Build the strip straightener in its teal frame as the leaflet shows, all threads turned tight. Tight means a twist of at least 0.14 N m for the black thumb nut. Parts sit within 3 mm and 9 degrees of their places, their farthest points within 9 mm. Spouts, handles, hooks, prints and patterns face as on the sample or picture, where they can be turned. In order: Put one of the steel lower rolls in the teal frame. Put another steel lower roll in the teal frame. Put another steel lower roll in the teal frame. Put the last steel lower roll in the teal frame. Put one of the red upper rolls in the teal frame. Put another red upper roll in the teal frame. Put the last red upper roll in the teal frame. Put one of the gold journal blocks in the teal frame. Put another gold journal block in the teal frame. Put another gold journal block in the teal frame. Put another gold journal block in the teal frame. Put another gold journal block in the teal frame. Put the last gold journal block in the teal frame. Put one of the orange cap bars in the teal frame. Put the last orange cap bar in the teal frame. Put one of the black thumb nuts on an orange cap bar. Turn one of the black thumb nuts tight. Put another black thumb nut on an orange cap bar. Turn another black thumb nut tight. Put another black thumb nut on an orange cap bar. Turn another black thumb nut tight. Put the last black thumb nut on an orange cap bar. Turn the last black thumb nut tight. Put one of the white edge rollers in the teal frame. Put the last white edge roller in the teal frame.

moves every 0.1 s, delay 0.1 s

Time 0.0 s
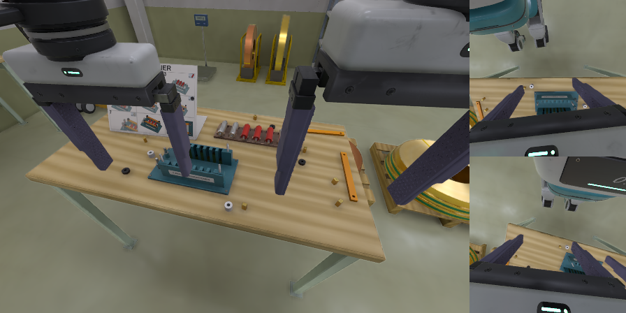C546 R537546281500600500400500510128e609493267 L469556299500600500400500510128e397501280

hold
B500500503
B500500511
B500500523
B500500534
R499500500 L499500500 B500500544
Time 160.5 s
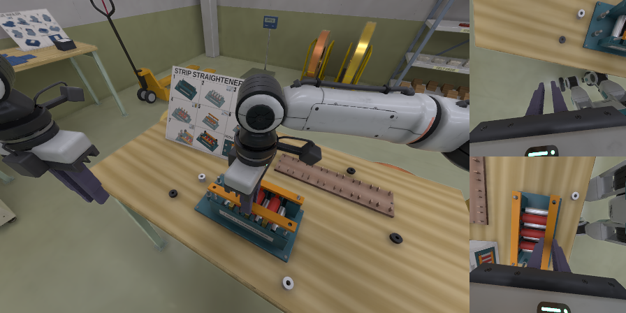C546 R514598304500600500451500413020e588535293 L430587303500600500599500483018e372529256

hold
R500500501
hold
hold
hold
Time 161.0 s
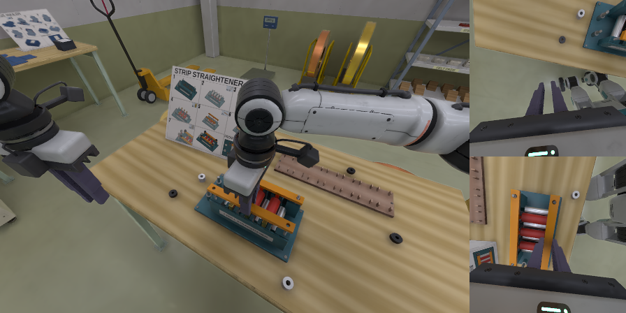C546 R514599305500600500451500413020e588536293 L430587303500600500599500483018e372529256

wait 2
R501499500
hold
R501501499
R501503499
R500503500
R500503500
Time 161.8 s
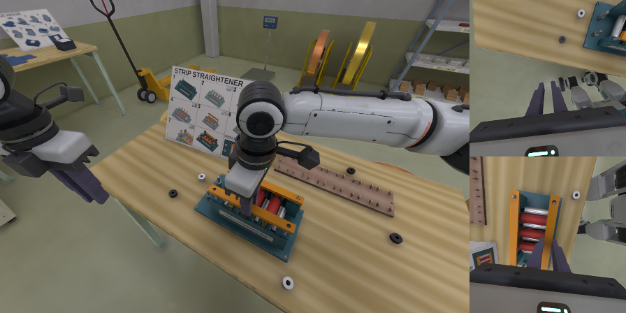C546 R514600304500600500451500413020e588536293 L430587303500600500599500483018e372529256

R500504500
R500505500
R500505500
R500504500
R500504500
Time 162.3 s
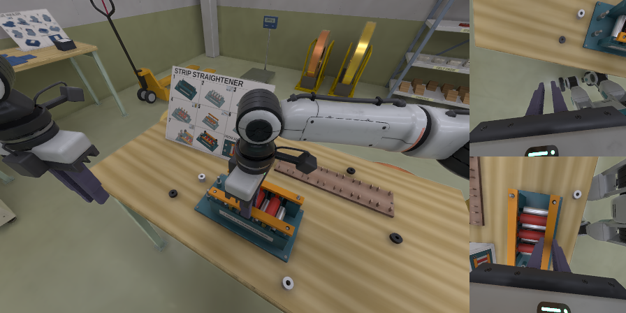C546 R514603304500600500451500413020e588538293 L430587303500600500599500483018e372529256

R500505500501500500510
R500504500500500500508
R500502500
hold
hold
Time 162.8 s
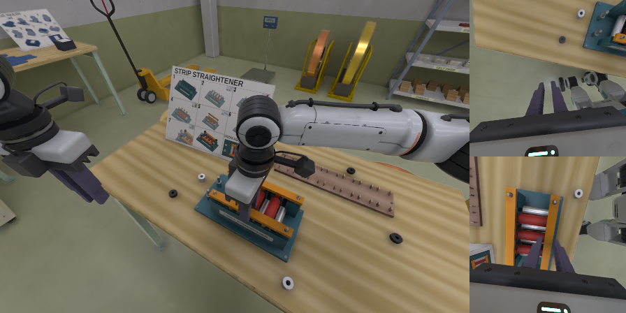C546 R514605305500600500451500413030e588539293 L430587303500600500599500483018e372529256

hold
hold
hold
R500495500
R501489500e501491500
R507476498e506483498 Le500499500
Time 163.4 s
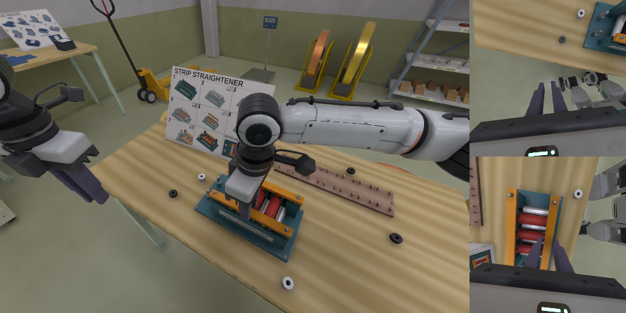C546 R514603305500600500451500413028e588539293 L430587303500600500599500483018e372529256

R517466496
R532466493
R546472490
R554484488
R558494487
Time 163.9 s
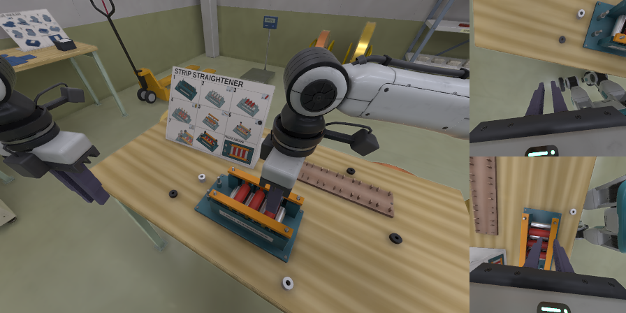C546 R530588301499600500451500413028e601531288 L430587303501600500599499483018e372530256

R559499486
R559500487
R559501487e542501451
R559501487
R559500487
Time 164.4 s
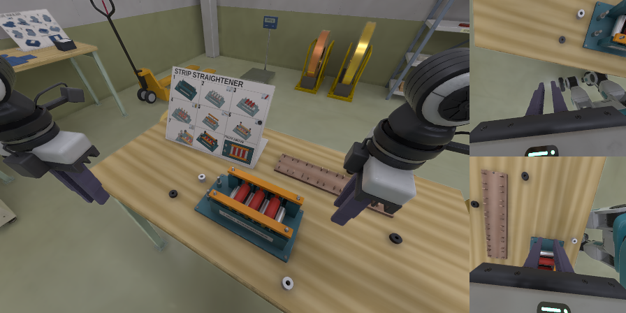C546 R563587294499600500451500413028e628532265 L430587303501600500599499483018e372530256

R558500487
R553500488
R546501489
R532500493
R517500497
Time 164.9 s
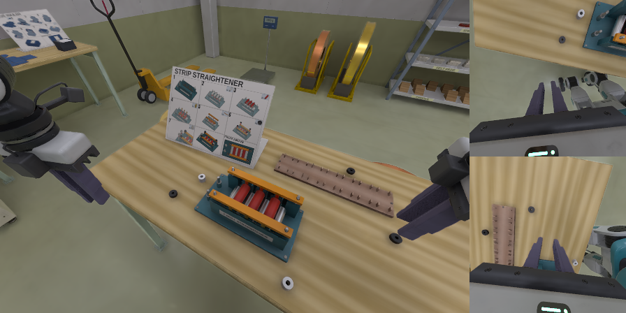C546 R591587287499600500451500413028e641534235 L430587303501600500599499484018e372530256

R506500499
hold
hold
B500500502
B500500509
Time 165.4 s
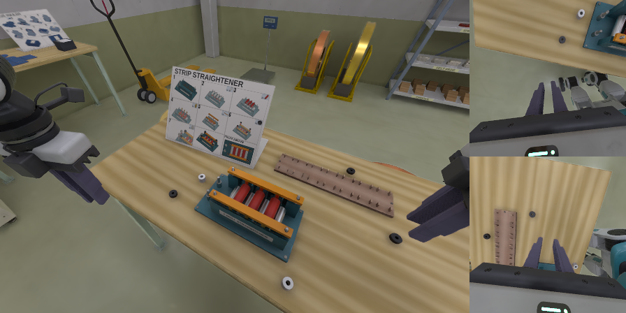C546 R594587287500600500451500413028e642535231 L430587303500600500599500483018e372530256

B501500518
B502500528
R499500501 B502500537
L499500500 B502500546
L499500499 B502500553
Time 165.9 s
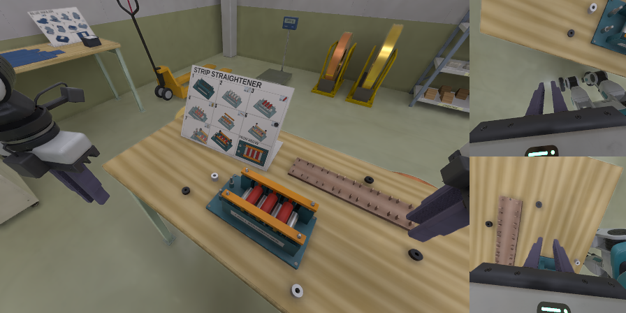C546 R594587287500600500451500413028e642535228 L430587303500600500599500483018e373529258

B503500560
B503500566
R500500501 B503500571
B503500574
R499500500 B504501577
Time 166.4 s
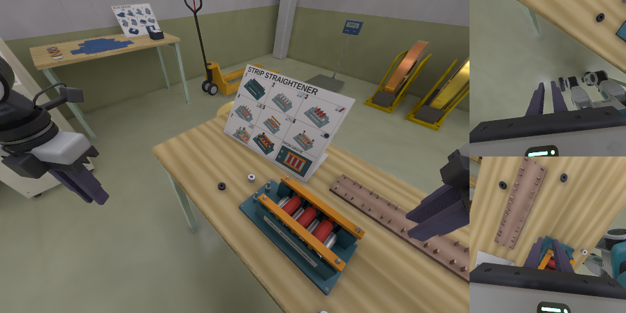C546 R594587287500600500451500413028e642535227 L430587303501600500599499484018e373530259

B504501578
L499500500 B504500579
B503500578
B503500575
B504500572
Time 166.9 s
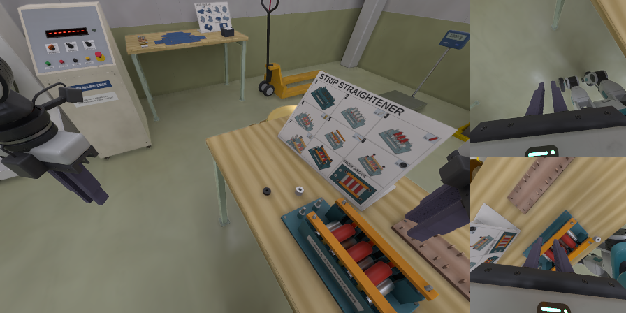C546 R594587287500600499451499413028e642535227 L430587303501600500599499483018e373530259

B504500568
B503500562
B502500555
B502500548
R501500500 L501500500 B502500540
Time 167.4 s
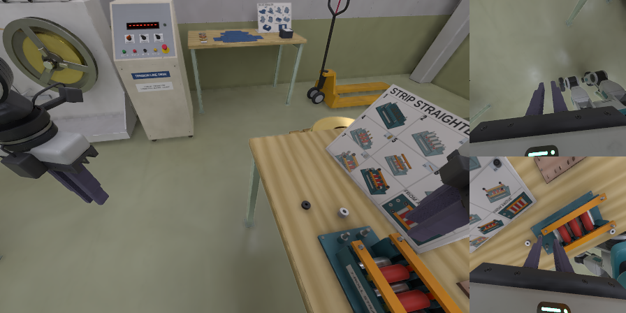C546 R594587287500600499451500413028e642535229 L430587303501600500599499483018e373530258

B502500531
R501500499 B501501522
B500501512
R500500499 L501500501
L501500501
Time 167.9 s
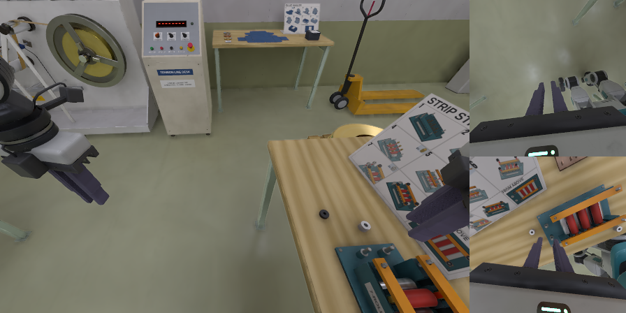C546 R594587287500600500451500413028e642535231 L430587303501600500599499483018e372530256

hold
hold
R503501496500501500511
R510502491501503501500
R522506480502507503500
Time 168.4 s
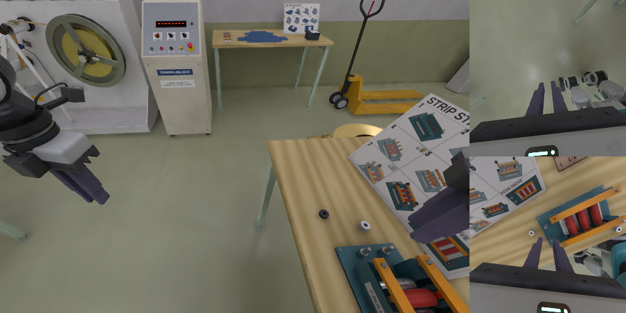C546 R595588285500600500450500413028e642535230 L430587303500600500599500483018e372529256

R534509470503510505500
R542512467504512506500
R546514468505513506500
R549514471505513506500e478501433
R551514474505514505500
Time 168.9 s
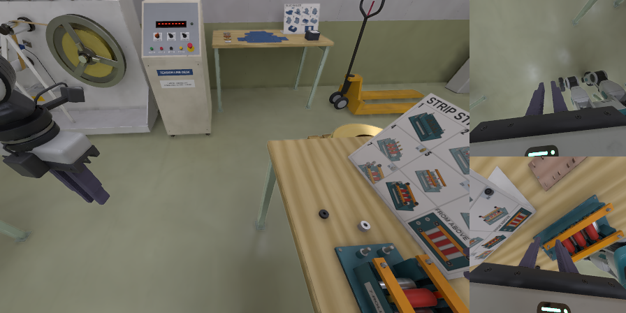C546 R616594270490599508433500426039e639533194 L430587303501600500599499483018e372530256

R553515478506514504500
R555515482506514504500
R556514487506514504500e491505486
R558515491506514504500e497508494
R559515495507514503500e501508503
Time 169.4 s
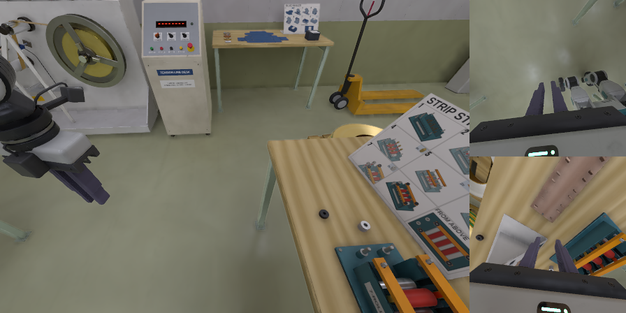C546 R646602260484596523416499446039e629535175 L430587303501600500599499483018e372530256

R559514500507514502500e506507509
R559513505507514502500e510508516
R559513509507513502500e514510524
R557512517507513502500
R550511526507512501500
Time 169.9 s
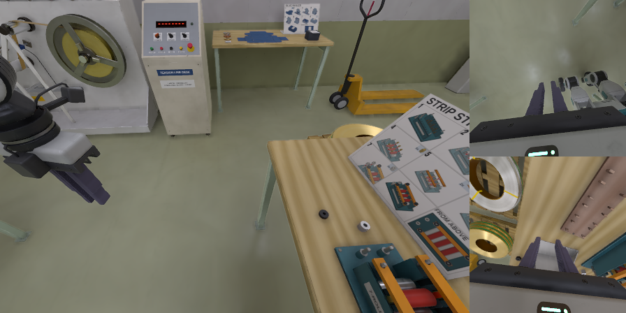C546 R679610261486591540405499470039e633540181 L430588303501600500599499483018e372530256

R531510539508508500500
R512508552508504501500
R500507561508502501500
R493508564509501501500
R490508564509500501500
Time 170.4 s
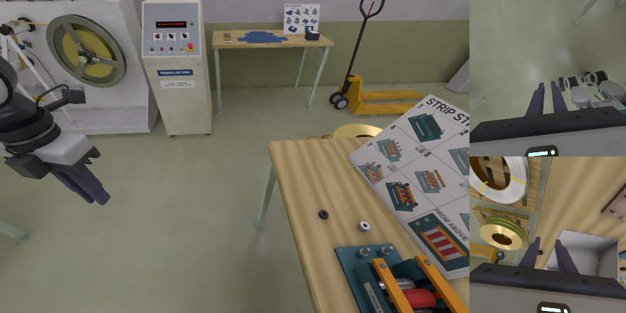C546 R690616286488583554402500480039e640541201 L430588303500600500599500484018e372530256

R490507563508500501500
R491507559508500501500e502497546
R491507551507500501500e499507539 Le499504501
R494505533504500501500e497509525
R496503515502500501500e498506511
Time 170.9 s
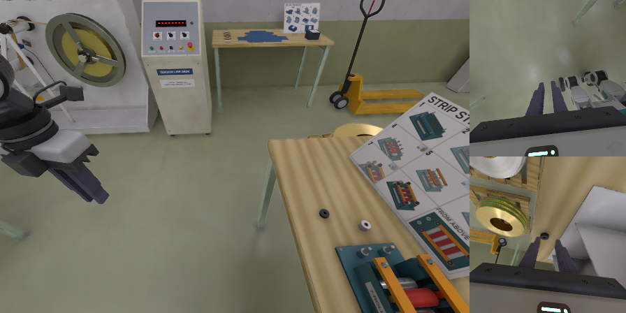C546 R685619316486575565402500480039e642538225 L430586303500600500599500483018e372530256

R498500507
R498500504501500500500
hold
R500500501
hold
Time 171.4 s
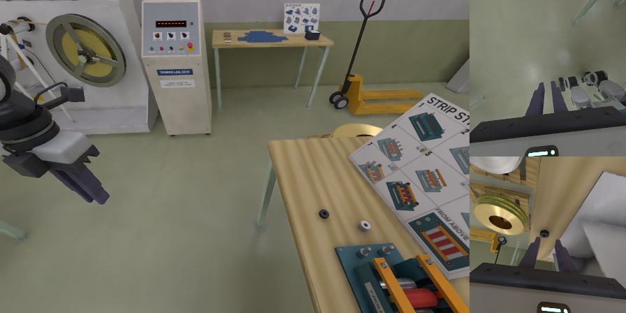C546 R685620319486573566402500480039e642540228 L430587303500600500599500483018e372530256

hold
hold
R501502501
R502504503e498508504
R503506505
R504507506
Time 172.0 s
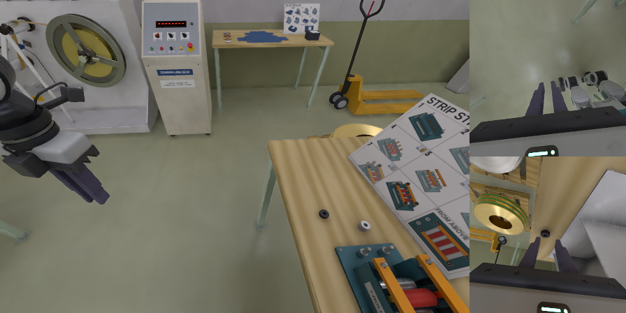C546 R685620320486573567402500480039e642542230 L430587303500600500599500484018e372530256

R503507508
R503510506
R502509503
R501506501
R500503500
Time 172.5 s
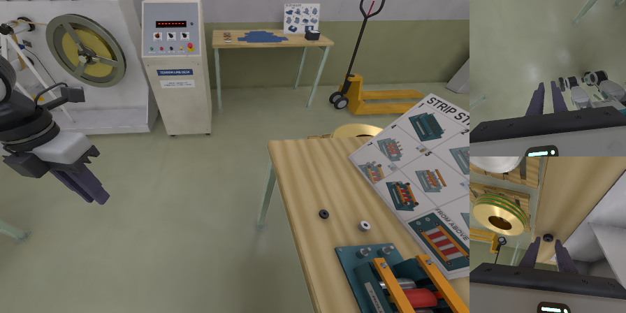C546 R687625323486573566402500480039e640547237 L430587303500600500599500483018e372530256

R500502500
hold
hold
R500499500500500500461
hold
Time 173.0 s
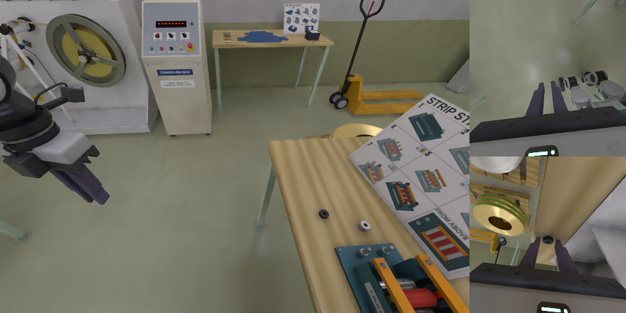C546 R687626323486573566402500480039e640548237 L430587303500600500599500484018e372530256

hold
hold
hold
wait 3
R500497500
R500492498
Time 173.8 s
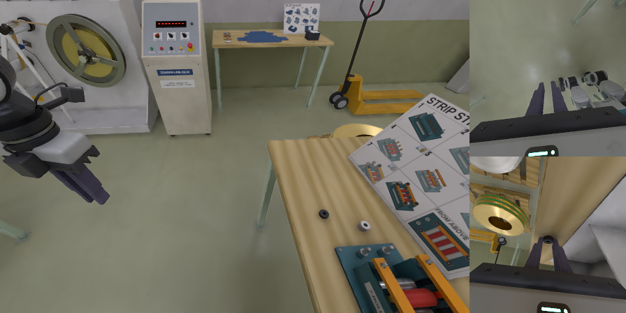C546 R687626323486573566402500480025e640548237 L430587303500600500599500483018e372530256

R501482491499500500500
R502473482498500500500
R505472465496500499500
R507477450494500499500
R508486442493499499500
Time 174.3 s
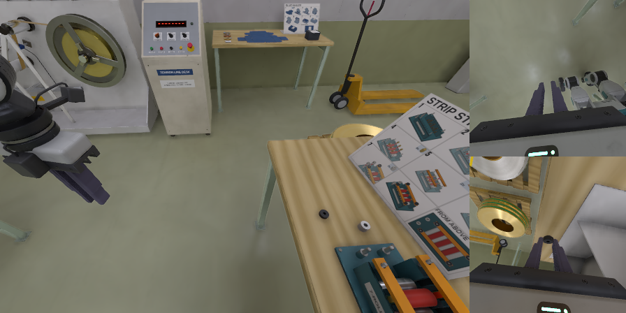C546 R689614311488577563402501480025e642540225 L430587303500600500599500483018e372530256

R509495439492499499500
R509500439492500499500
R508501439492500499500
R503500442493499499500
R495498449494499499500
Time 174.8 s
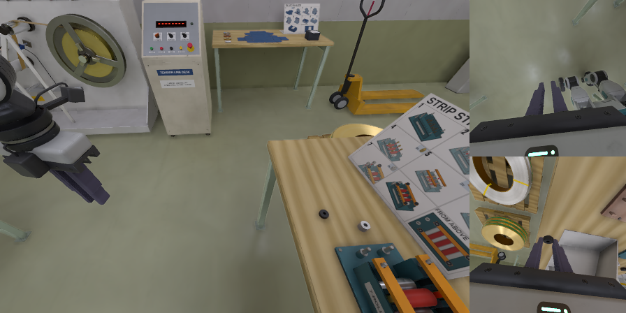C546 R693612277490585551402500480025e641534203 L430587303500600500599500483018e372530256

R476495463497498500500
R457492478501496501500e482482459
R446489490504495501500
R440488496505495502500
R438488501505494503500
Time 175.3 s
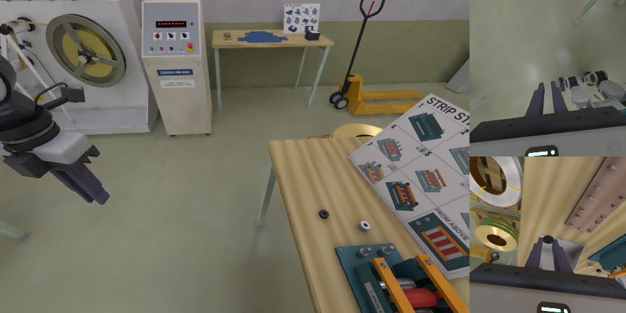C546 R673608263488586550403501474025e632526181 L430587303500600500599500484018e372530256

R438488504505494503500
R438487508505494503500
R438487511505495503500
R439487514505495502500
R440487516505494502500
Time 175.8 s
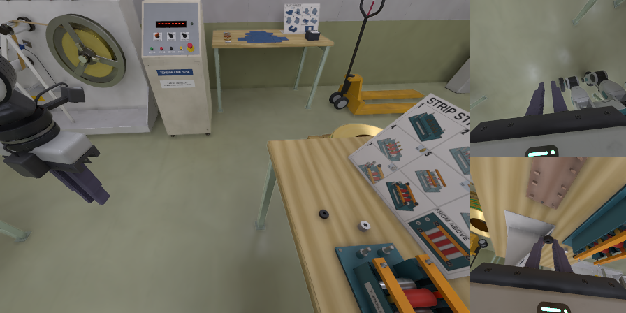C546 R639601266480580556406501465025e621520167 L430587303500600500599500483018e372530256

R440487518505494503500e494492496
R442488520505495503500e499493502
R450491520504496503500e504493506
R460495518504496503500
R476500511
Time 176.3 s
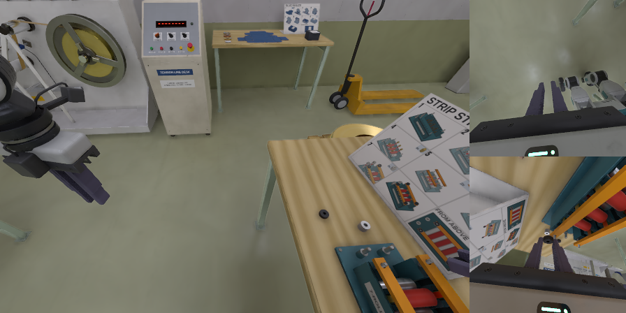C546 R609595276471575560410500457025e618515166 L430587303500600500599500483018e372530256

R490504505
R497504501
R499503501500499500500
hold
R500501500
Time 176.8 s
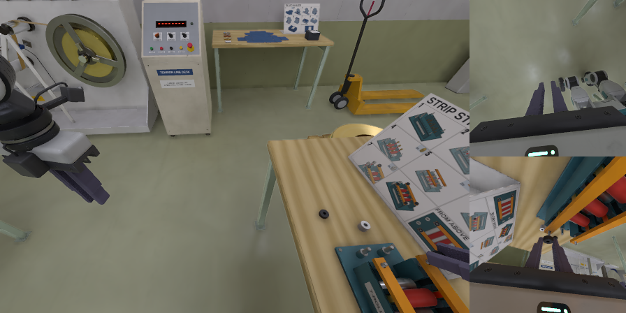C546 R604596278469573561411500455025e621515169 L430587303500600500599500483018e372530256

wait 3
R500501500
R499502501
R499503501
R499503500
R500504500
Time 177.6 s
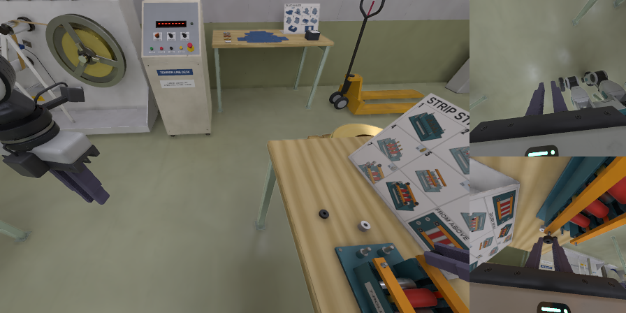C546 R604597278469573561411500455025e622515170 L430587303500600500599500483018e372530256

R500504500
R500504500
R500504501
hold
R500503501
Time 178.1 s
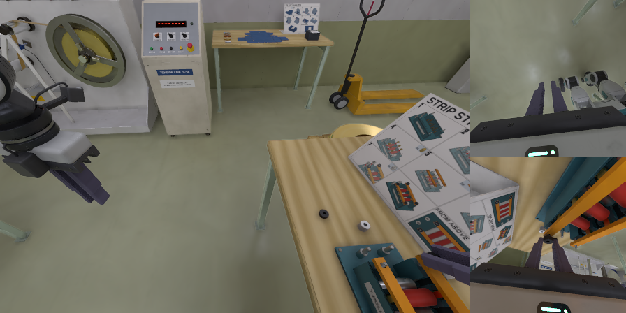C546 R604599278469573561411500455025e622516171 L430587303500600500599500483018e372530256

hold
hold
R500500500
hold
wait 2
R500500501500500500510
